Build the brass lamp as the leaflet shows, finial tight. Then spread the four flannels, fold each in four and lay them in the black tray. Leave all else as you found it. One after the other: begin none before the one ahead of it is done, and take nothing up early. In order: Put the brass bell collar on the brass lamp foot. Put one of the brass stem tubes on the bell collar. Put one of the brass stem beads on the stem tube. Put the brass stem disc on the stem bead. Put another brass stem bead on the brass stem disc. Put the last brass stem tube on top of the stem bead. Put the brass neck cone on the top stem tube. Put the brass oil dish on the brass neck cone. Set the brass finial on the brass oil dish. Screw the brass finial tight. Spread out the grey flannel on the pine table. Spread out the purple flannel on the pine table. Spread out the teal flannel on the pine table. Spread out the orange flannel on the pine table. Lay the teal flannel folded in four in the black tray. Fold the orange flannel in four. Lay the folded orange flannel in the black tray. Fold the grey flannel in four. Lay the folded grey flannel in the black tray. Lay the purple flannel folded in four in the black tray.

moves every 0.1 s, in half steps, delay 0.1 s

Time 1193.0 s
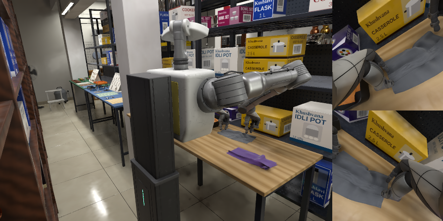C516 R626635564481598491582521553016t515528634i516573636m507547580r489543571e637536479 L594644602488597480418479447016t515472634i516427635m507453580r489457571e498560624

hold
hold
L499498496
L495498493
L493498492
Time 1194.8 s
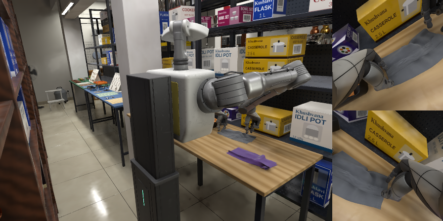C516 R626635564481598492582521553016t515528634i516573636m507547580r489543571e637536479 L590643599488597480418479447013t515470634i516429636m507453580r489457571e495560624

Lt501495500i501506500
L499498498t501495500i501506500
Li501506500
Lt501496500i501506500
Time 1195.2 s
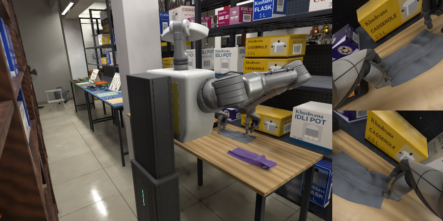C516 R626635564481598492582521553016t515528634i516573636m507547580r489543571e637536479 L590643600488597480418479447003t516463634i517436636m507453580r489457571e495560624

Lt501496500i501506500
Lt501496500i501506500
Lt501495500i500506499
Lt501495500i501506499
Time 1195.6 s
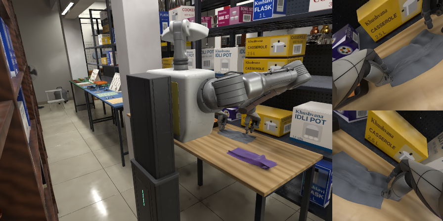C516 R626635564481598492582521553016t515528634i516573636m507547580r489543571e637536479 L590643600488597480418479447000t517459635i518442636m507453580r489457571e495560624

Lt501495500i501506498
Lt501493499
Lt501496499i500503499
Lt501489496i501510497m500500499r500500499
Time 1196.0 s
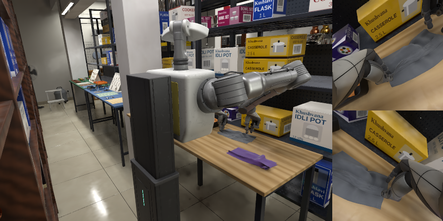C516 R626635564481598492582521553016t515528634i516573636m507547580r489543571e637536479 L590643600488597480418479447000t517458636i518442636m507453580r489457571e495560624

Lt502482493i502518493m500500497r500500497
Lt503478491i504522491m500500496
Lt503477491r500500497
Lt503477491m500500497r500500497
